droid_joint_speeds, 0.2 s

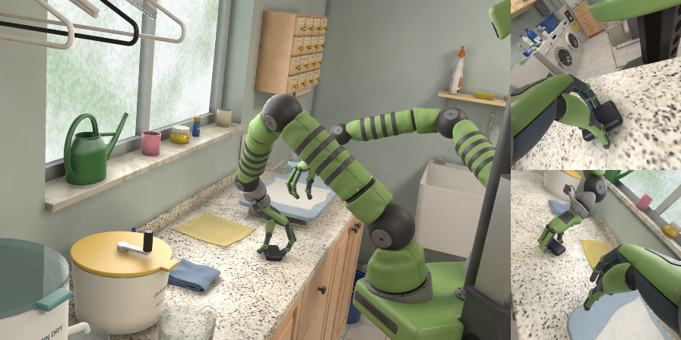R joints -9 58 28 75 -12 40 -54, 658 143 152, 1 3 -100, 9 99 3, 36, tips 15 15 147, 23 67 143, 6 67 144. L joints 31 36 14 106 3 52 -126, 508 323 22, 1 2 -100, 30 95 2, 61, tips 15 -3 145, 23 -78 144, 6 -78 144. Torso joints 511. Camera -1034 1167 792, 86 -42 -28, -41 -91 11

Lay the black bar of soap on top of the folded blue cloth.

[0.00, 0.00, 0.00, 0.00, 0.00, 0.00, 0.00, 0.69, 0.000, 0.000, 0.000, 0.000, 0.000, 0.000, 0.000, 0.000, 0.000, 0.00, 0.00, 0.00, 0.00, 0.00, 0.00, 0.00, 0.61, 0.000, -0.002, 0.002, 0.000, -0.001, 0.001, 0.000, -0.009, -0.004, 0.000]
